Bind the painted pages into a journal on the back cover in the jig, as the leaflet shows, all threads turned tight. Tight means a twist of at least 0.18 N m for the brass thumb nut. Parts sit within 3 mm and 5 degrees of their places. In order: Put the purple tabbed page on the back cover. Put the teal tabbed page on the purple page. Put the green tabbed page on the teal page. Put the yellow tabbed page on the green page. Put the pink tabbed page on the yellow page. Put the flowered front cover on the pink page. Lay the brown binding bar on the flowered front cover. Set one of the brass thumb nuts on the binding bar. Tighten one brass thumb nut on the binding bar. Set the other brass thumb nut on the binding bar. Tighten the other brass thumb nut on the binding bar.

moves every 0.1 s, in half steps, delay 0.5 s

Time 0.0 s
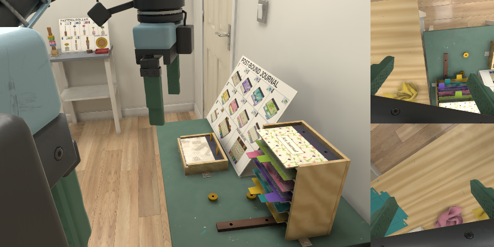C527 R483537261500600500517500599110e463495187 L493547356501600500517500599110e433495405

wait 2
B500502501
B499505501
B499507502
B499509502
B499511503
B498513504
B498514504
B498516504
B498519505
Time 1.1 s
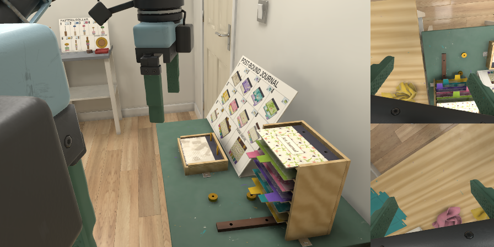C527 R483537263500600500516500599110e464495189 L493547358501600500516500599110e432495407

B497521506
B497523507
B497524507
B497526507
B496528507
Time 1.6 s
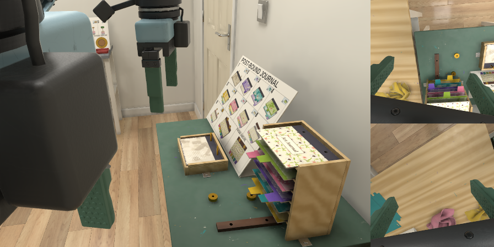C527 R483537272501600500515500599110e465495197 L492547367501600500515500599110e431495414

B496529508
B496530509
B496532509
B495534509
B495535510
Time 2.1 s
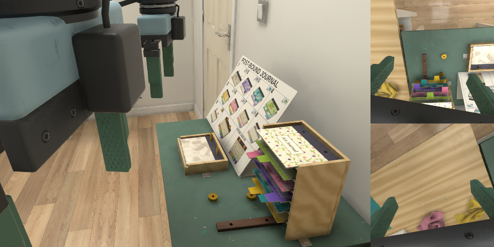C527 R484537286500600500513500599110e468495211 L490547381501600500513500599110e428495428

B495535510
B495536510
B495538510
B495539511
B495539511
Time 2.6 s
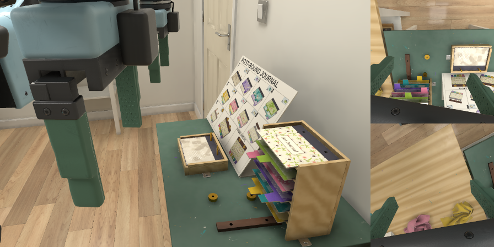C527 R484537308500600500509500600110e470495231 L486547404501600500509500600110e423495446

B495539511
B495539511
B495540511
B494541511
B494541511
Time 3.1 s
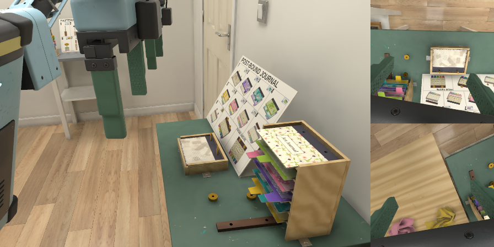C527 R483537330500600500505500600110e472495254 L482547425501600500505500600110e417495467

B495541512
B495541512
B495540511
B494539511
B494539511
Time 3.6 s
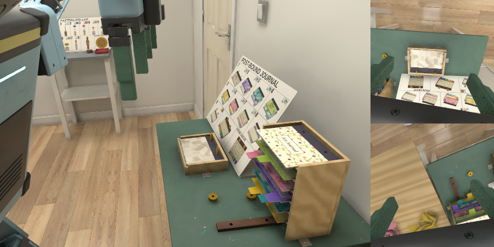C527 R481537358500600500501500600110e473495280 L476547454501600500501500600110e409495490

B495539511
B495539510
B495538510
B495536510
B495535510
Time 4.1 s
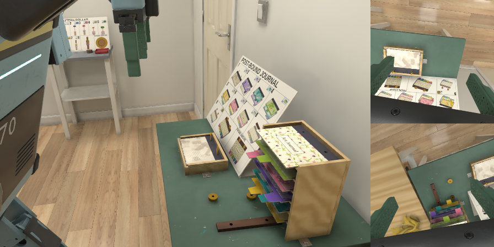C527 R477537384500600500496500600110e473495305 L468547479501600500496500600110e400495513

B495535510
B496534510
B496532509
B496530508
B496529508
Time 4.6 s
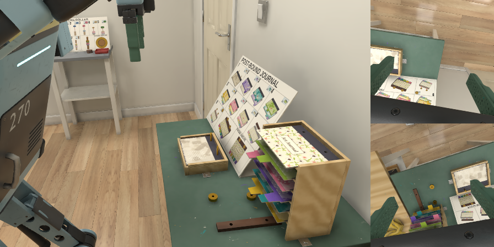C527 R473537408500600500493500600110e472495329 L460547503501600500493500600110e391495534

B496528508
B497526507
B497524507
B497522506
B497520506
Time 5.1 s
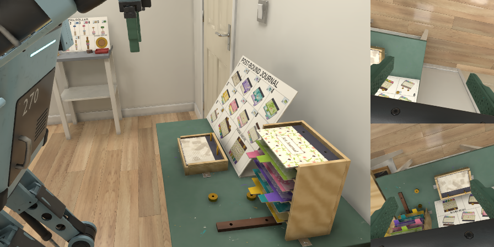C527 R470537427500600500489500599110e471495350 L454547521501600500489500599110e383495552

B498518505
B498516505
B498515504
B498513503
B499511503
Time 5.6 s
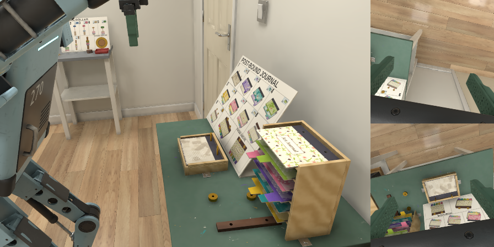C527 R466537444500600500487500599110e469495366 L447547537501600500487500599110e376495565

B499508502
B499506502
B500504501
hold
hold
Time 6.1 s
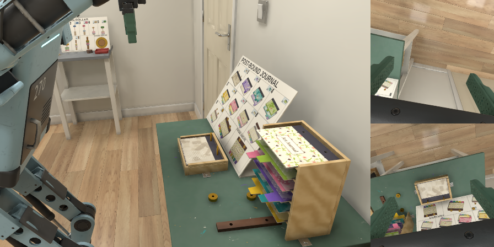C527 R463537453500600500485500599110e468495376 L443547547501600500485500599110e371495574

hold
hold
hold
hold
hold
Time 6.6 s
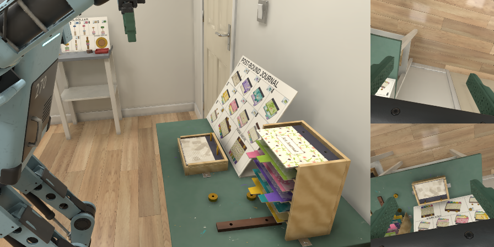C527 R462537456500600500485500599110e468495380 L442547549501600500485500599110e369495577

hold
R504508493504510498460
R509518487510522498460
R517532475517540499460
R523544465523558499460
R526552459527566500467
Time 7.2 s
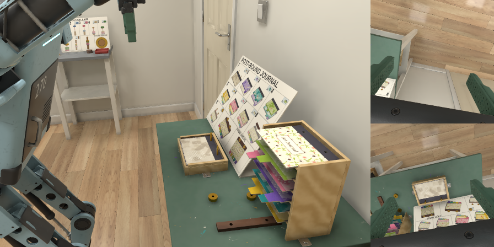C527 R463537456500600500485500599110e468495379 L442547549501600500485500599110e370495576

R527552457530568502500e490526406
R529554456533570505500
R529552456533570508500
R527554457533566514500
R527552457536566516500
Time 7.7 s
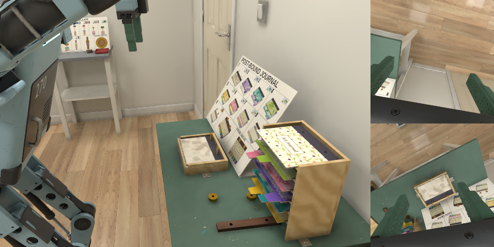C527 R466543451504599511513488598067e469499368 L442547549501600500485500599110e370495577

R529552456537564519500
R529552456537564522500
R527550457538560526500e451556422
R527550457541558529500
R527550454540556530500
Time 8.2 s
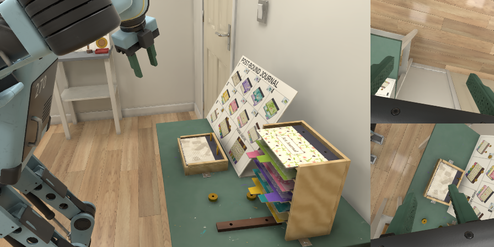C527 R474558439513593535569466564048e465509342 L442547549501600500485500599110e369495577

R527550454542554532500
R527550457543550536500
R527550454545548540500
R527548454545546540500
R527548454545542543500
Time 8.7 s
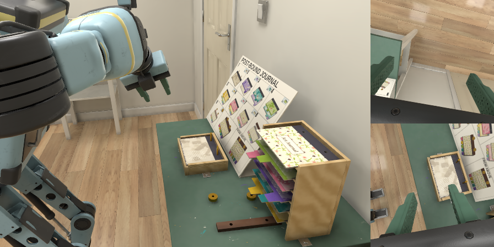C527 R481570428520581555595471508048e453526320 L442547549501600500485500599110e369495577

R525542460541534539500
R523538465536530535500
R518532471530524529500e475534492
R516524476523518523500
R509516484515510513500
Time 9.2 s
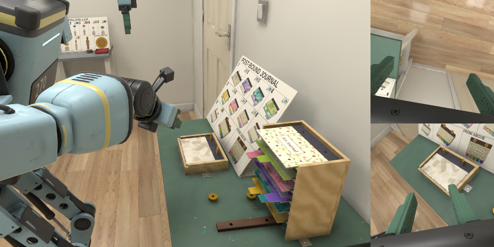C527 R489585415528560575587517454048e437539307 L442547549501600500485500599110e369495577

R504504493507504507500
hold
hold
hold
hold
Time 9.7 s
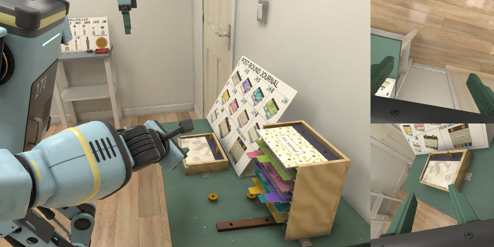C527 R494595406532544584562557446048e429546304 L442547549501600500485500599110e370495577

hold
R504500501500504500500
R513500501504510501500
R527498497512518505500
R542496492518528510500
R556494485522540511500
R565494478528548514500
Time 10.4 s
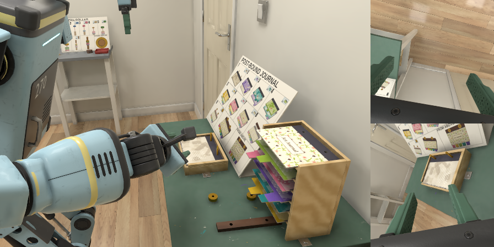C527 R495595405532542585559560447048e428547304 L442547549501600500485500599110e370495576

R570498466534554516500e500526506
R574502453538558518500e500526506
R573500442541560515500e499528507
R565508430542562516500e495532506
R553512422542560513500
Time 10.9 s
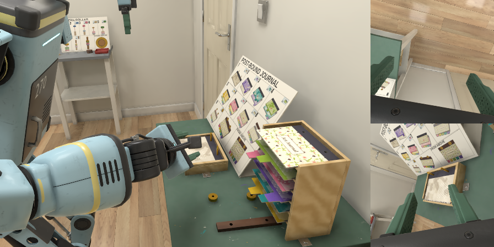C527 R504594403548535581544570444048e429549305 L442547549501600500485500599110e370495576

R542516420539556510500
R531516420534552506500
R520518429530544505500
R512516444523536504500
R507510458514526502500
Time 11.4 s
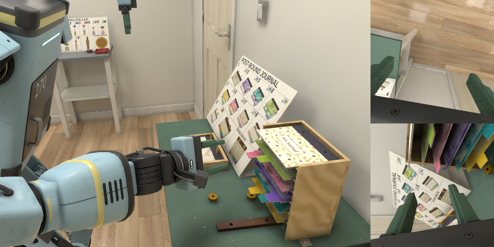C527 R521594392578521559508590457048e429556306 L442547549501600500485500599110e370495577

R503506476507514501500
hold
hold
R500500500
hold
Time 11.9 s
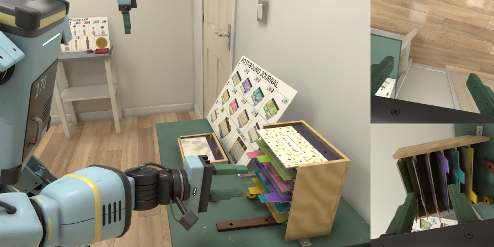C527 R530599370597514521487599493048e427562307 L442547549501600500485500599110e370495577

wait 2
L502502504499500499500
L505504507496500496500
L506506508494502495500
L508508509494502492500
L511512512491502489500e485532514
L514514515489504488500
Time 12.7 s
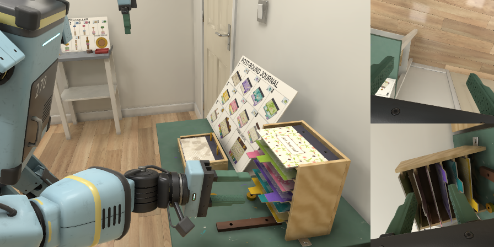C527 R531600367598514515486599497048e427563307 L442547549501600500485500599110e370495577

L516516515489504488500
L518520513488504487500e491554519
L523522510485506484500e491560519
L530526508485510481500e497568519
L534528504485510481500
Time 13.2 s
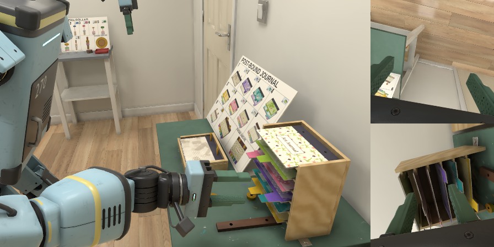C527 R531600367598514516486599497048e427563307 L444549552508599493486508599110e367501580

L538530496485512481500
L543532490486514480500e521582513
Re499500499 L553532480486516477500e527588508
L559532470484520475500e537586503
L563530459487522475500e548580497
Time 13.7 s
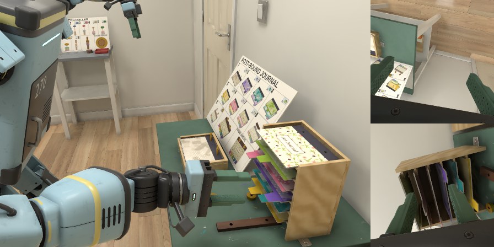C527 R531600367598514516486599497048e427563307 L450554555520596481494520598110e365516584

L569530449491526474500e558576492
L570534439496532475500e569572486
L570542434504542474500e577566480
R500498500501500499500 L569546422510550474500e586558472
L567548412515554474500e593550465
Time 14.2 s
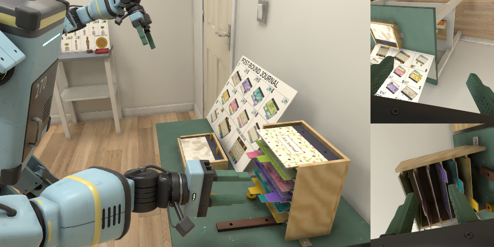C527 R530600367598514516486599497048e427563307 L464564550535585462516535593110e372539587

L564544401520558472500e597540457
L559540395525562472500e599528452
L551538388528568471500e602518446
R500502500 L546538385531570471500e600508442
L539532387535570470500e595496438
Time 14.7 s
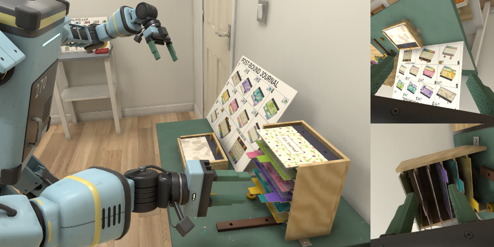C527 R530600367598514515486599498048e427563307 L483575532537578449556525579110e391558582

L533526390538572469500e591486434
L526522395538572469500e584478430
L523518402538570472500e575472430
L519514412540566474500e570464431
L517512421541564472500e561462431
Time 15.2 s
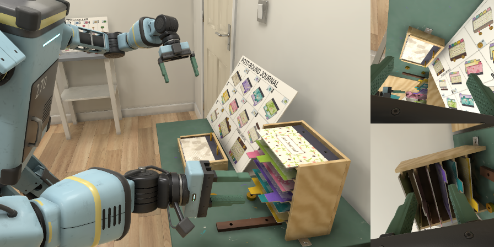C527 R531600367598514515486599498048e427563307 L498586502525583450595490531110e418565569

L516506428540562474500e553460432
L515504438540558476500e546460434
L514502448540554479500e537460437
L513500455537548479500e531462442
L512496462536542481500e525464448
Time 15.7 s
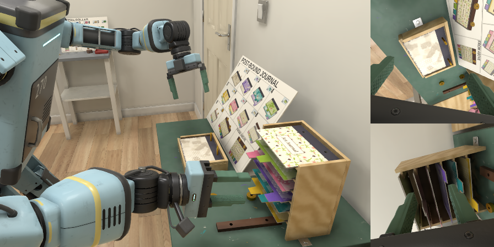C527 R531600367598514515486599498048e427563307 L504591477520592466588468465110e441559550

L511498470533536484500e520468453
L510494474529532486500e516470458
L510494480523528489500e511476467
L508496485519522493500e508482473
L505496488515516495500e506484478
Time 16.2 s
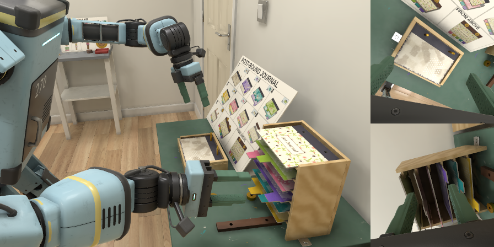C527 R531600367598513515487599498048e427563307 L508592461528595489548476416110e452548532

L504496493510510495500
L503498497505504497500
hold
hold
R510504501
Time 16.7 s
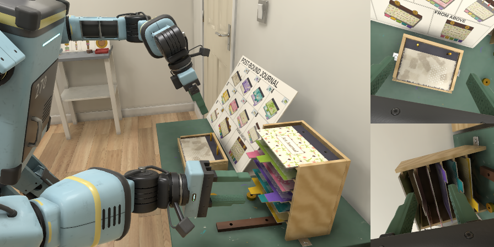C527 R531600367598514516486599498048e427563307 L511591454538592504519497402110e456541522

R521508503
R537514506501500499500
R550518507
R551516508
R544510507
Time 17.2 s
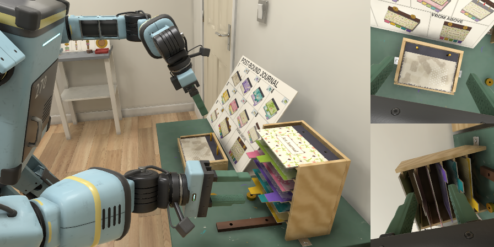C527 R531600367598514516486599498048e427563307 L511591453540591507516500401110e457539519

R533504505
R519502503
R509500502
R503500500
hold
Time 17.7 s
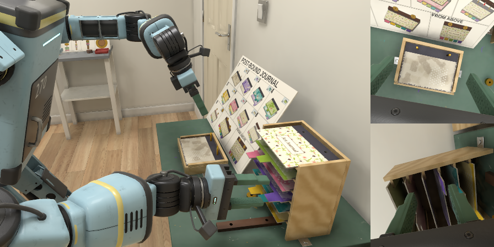C527 R542604369598513516487599499048e432569313 L511591453540591507516500401110e457539519

R500500500501500499460
R500500500503500500460
R500500500501500501460
hold
hold
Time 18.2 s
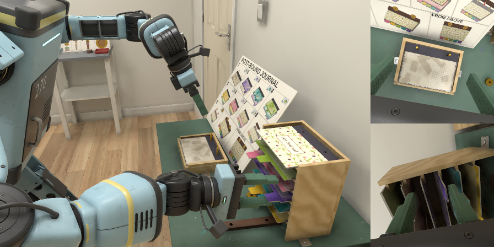C527 R546604370598513516487599498048e435571315 L511591453540591507516500401110e457539519

hold
hold
hold
R489498498
R474498496
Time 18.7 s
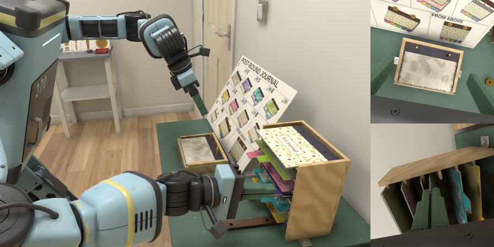C527 R546604370598513516487599500001e435571315 L511591453540591507516500401110e457539519

R449496492
R423496488
R404496484
R396498485
R393498485
R398498492
R416498516
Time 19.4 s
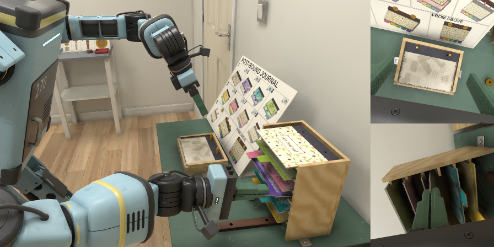C527 R540604369598513516487599499001e431569312 L511591453540591507516500401110e457539520

R438500546
R462502579e517548520
R479500602e531576538
R487500611e534590552
R485502610e532592563
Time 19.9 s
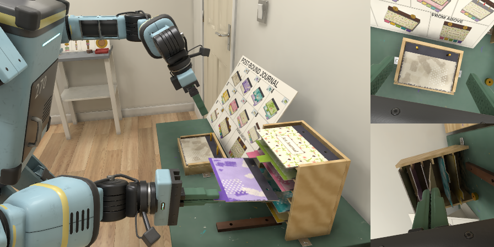C527 R513603365598513516487599499001e418558302 L511591453540591507516500401110e457539520

R485506610e531590573
R485512610e530588583 L500500500
R484516609e525582589
R482520607e521574594
R483520603e515564594
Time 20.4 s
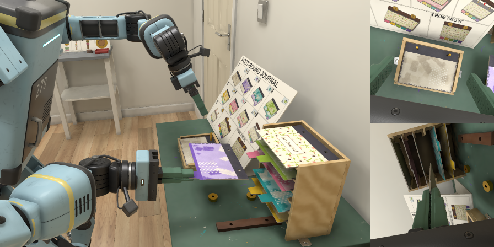C527 R502603386598513516487599499001e422572309 L511591453540591507516500401110e457539520

R484522596e511554590
R489516570e506536569
R493514544e503520542
R496508520
R498504506
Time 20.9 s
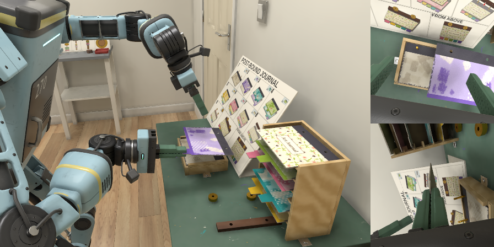C527 R498606416598513515487599499001e430595332 L511590453540591507516500401110e457539519

R500502500
hold
hold
R500504500
R499508499
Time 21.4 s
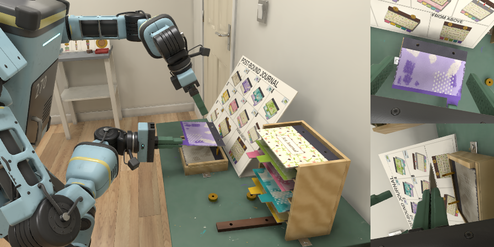C527 R495611433598513515487599499001e431603347 L511590453540591507516500401110e457539519

R497514500499500499500
R496518502
R496520502
R497520500500502500500
R499522501
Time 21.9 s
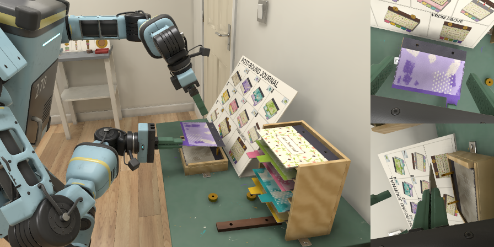C527 R495611433598513516487599499001e431603347 L511590453540591507516500401110e457539519

R500526500500500500500
R500530500
R500530500
R500522500
R499514499
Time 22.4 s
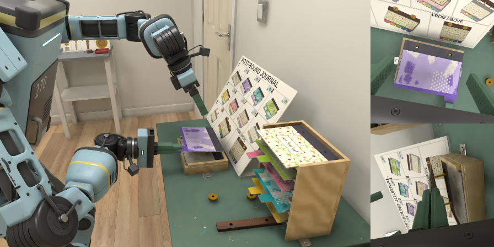C527 R495616433598512515488599499001e430605348 L511590453540591507516500401110e457539519

hold
R500502500
hold
hold
R500500500500500500540
